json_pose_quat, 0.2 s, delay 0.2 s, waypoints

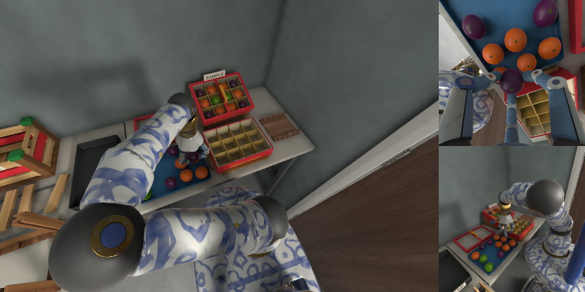R 357 136 110, 1 1 -100, 66 -75 0, 40, tips 0 -29 146, 25 14 146, -23 13 146. Base. Head -16 56. Camera 8 132 672, 54 -15 -83, -27 -96 0
{"arm": {"position": [0.357, 0.136, 0.110], "rotation": [0.001, -0.936, -0.351, -0.005], "gripper": 0.040, "thumb": [0.000, -0.029, 0.146], "index": [0.025, 0.014, 0.146], "middle": [-0.023, 0.013, 0.146]}, "base": [0.000, 0.000, 0.000], "head": [-0.278, 0.978]}

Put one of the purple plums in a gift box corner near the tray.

{"arm": {"position": [0.352, 0.040, 0.104], "rotation": [-0.004, -0.922, -0.386, -0.001], "gripper": 0.025, "thumb": [0.000, -0.022, 0.144], "index": [0.016, 0.008, 0.142], "middle": [-0.016, 0.010, 0.143]}, "head": [-0.282, 0.976]}
